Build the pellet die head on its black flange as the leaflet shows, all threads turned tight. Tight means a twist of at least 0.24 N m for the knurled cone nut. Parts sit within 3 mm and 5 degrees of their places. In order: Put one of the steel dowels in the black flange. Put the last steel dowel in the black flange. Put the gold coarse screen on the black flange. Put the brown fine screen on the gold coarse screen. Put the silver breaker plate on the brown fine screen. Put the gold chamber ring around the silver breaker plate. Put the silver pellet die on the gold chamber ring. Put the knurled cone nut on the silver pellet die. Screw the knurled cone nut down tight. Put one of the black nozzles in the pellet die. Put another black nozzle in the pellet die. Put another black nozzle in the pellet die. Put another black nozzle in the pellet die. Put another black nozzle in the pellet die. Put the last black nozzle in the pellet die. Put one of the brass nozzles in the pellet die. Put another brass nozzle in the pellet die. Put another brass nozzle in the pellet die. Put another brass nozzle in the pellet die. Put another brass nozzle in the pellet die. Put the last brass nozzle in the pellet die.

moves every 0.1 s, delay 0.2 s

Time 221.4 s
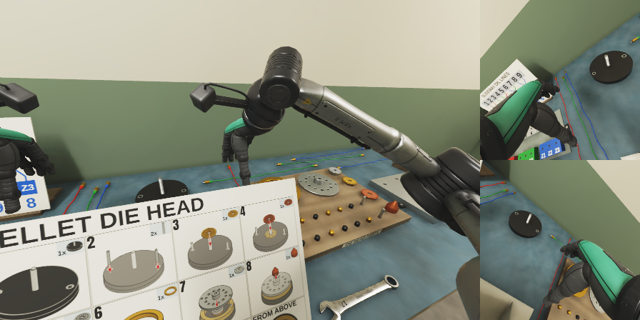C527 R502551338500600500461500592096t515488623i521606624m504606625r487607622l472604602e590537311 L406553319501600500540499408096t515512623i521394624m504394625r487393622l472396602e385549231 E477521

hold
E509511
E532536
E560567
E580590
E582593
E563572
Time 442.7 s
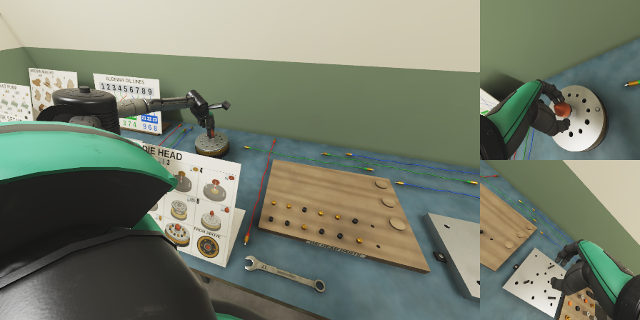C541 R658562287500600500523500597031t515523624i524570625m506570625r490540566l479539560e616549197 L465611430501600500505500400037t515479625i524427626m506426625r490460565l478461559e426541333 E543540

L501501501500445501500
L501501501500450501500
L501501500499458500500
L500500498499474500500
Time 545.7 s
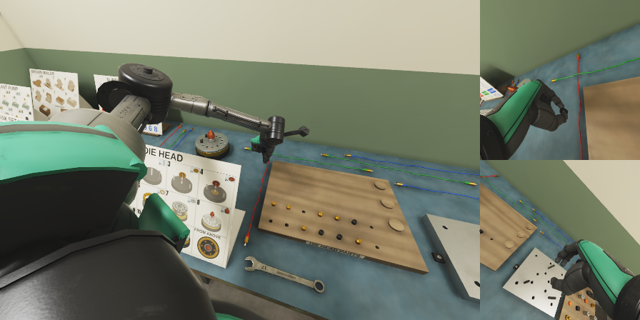C541 R658564287500600500523500597031t515523624i524570625m506570625r490540566l479539560e616549197 L522614391500600500520500402002t515466624i516442625m507455562r490457556l478458551e451534342 E543540

L454496550501492500500e491498498
L454497549501493500500
L453496548501493500500
L451499546500493501500
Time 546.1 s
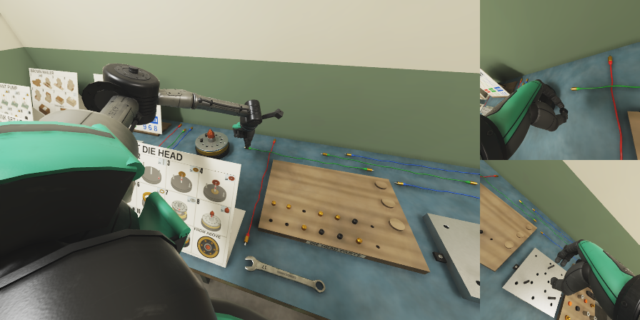C541 R658563287500600500523500597031t515523624i524570625m506570625r490540566l479539560e616549197 L504612411500600500530500405002t515466624i516442625m507455562r490457556l478458551e446533341 E543540

L451500544500493501500
L453502541501493501500
L459503534501494500500
L466505526501495500500
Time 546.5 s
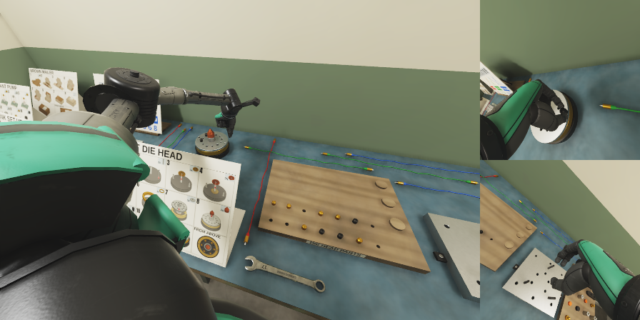C541 R658562287500600500523500597031t515523624i524570625m506570625r490540566l479539560e616548197 L487611428500600499538499407002t515466624i516442625m507455562r490457556l478458551e446536341 E543540

L477507517
L486508510501498501500
L494505504
hold
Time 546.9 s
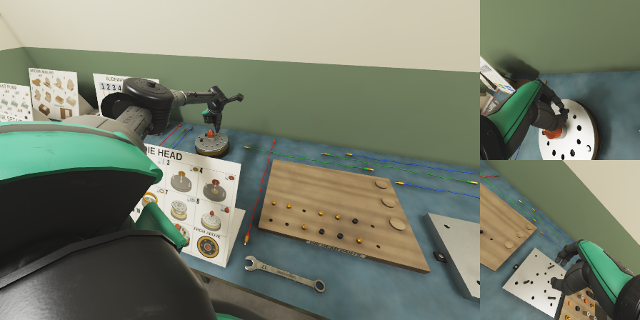C541 R658562287500600500523500597031t515523624i524570625m506570625r490540566l479539560e616549197 L471612441500600500545500411002t515466624i516442625m507455562r490457556l478458551e452541342 E543540

hold
hold
L501503500500500499500
L502507500
L502509500500501499500
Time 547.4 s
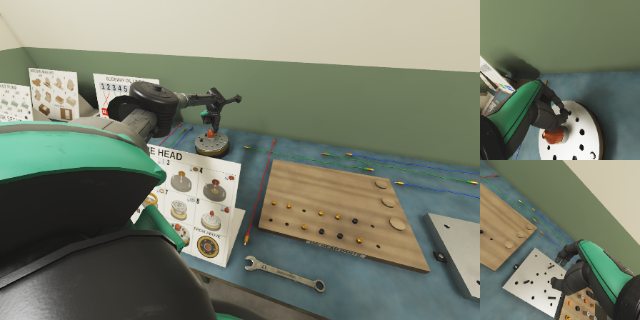C541 R658562287500600500523500597031t515523624i524570625m506570625r490540566l479539560e616549197 L468614442499600500546501411002t515466624i516442625m507455562r490457556l478458551e453542342 E543540

L501509500
L500506499
hold
hold
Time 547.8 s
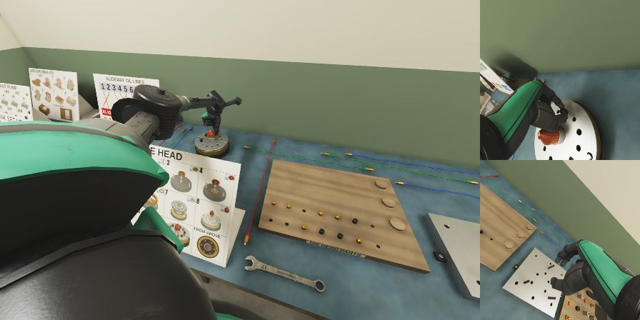C541 R658562287500600500523500597031t515523624i524570625m506570625r490540566l479539560e616548197 L469617442500600500545500411002t515466624i516442625m507455562r490457556l478458551e455544342 E543540

hold
L500499500
hold
L500500500t501494498i501505498
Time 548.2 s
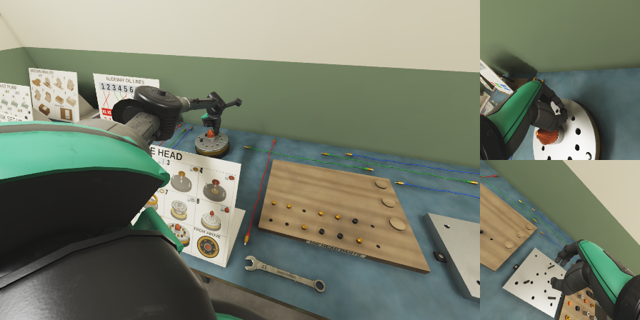C541 R658562287500600500523500597031t515523624i524570625m506570625r490540566l479539560e616549197 L469618442500600500545500411002t515466624i516442625m507455562r490457556l478458551e455544342 E543540

L500503500t500499500i500501500
Lt500501500i500499500
Lt500502500i500499500
L500496500t500502500i500498500e501495502
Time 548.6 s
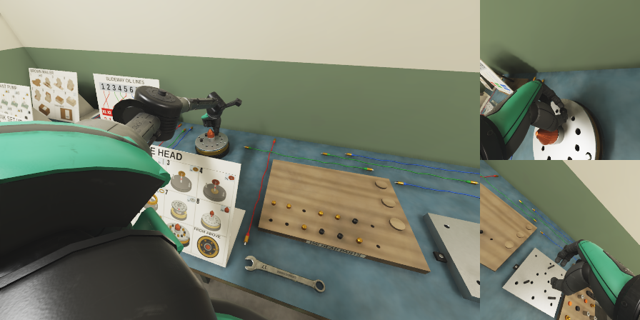C541 R658562287500600500523500597031t515523624i524570625m506570625r490540566l479539560e616549197 L469618442500600500545500411003t515466624i516441625m507455562r490457556l478458551e455545342 E543540

L500490500t500503500i499497500
L504484498t500505500i499494500m500501504r500502504l500501503
L510482494t500504500
L521484488t500502500m500501508r500502507l501502506
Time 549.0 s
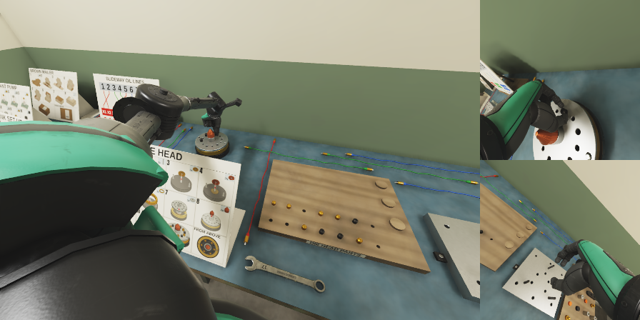C541 R658562287500600500523500597031t515523624i524570625m506570625r490540566l479539560e616548197 L469617442500600501545500411007t515469624i516439626m507455562r490457556l478458551e455543342 E543540

L534488481499501500500m500500505r500500504l501501503
L545491473499502500500m499500504r500500504l500500503
L552493466500502500500m499500502l500500502e500487501
L554495461500502500500m500500502r500500502e503489501
